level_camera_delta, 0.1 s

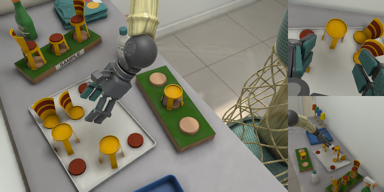R -151 633 487, -62 76 -19, -29 0 96, 76. Base. Camera 797, 0 77 64, 100 0 0

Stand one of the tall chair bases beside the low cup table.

R458506479500508502500 B500500500
